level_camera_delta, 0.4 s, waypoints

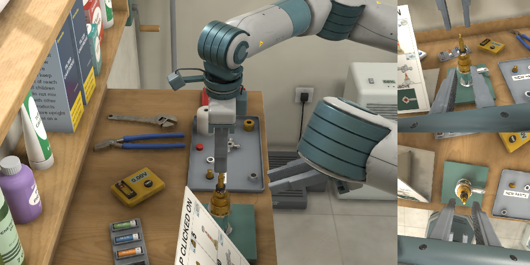R 37 708 799, 0 100 1, 5 -1 100, 32. L 149 765 794, -91 42 4, 4 0 100, 26. Base. Camera 1775, -1 62 78, 100 1 0

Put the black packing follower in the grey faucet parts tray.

R499547501500500500500 L500500500 B500500500
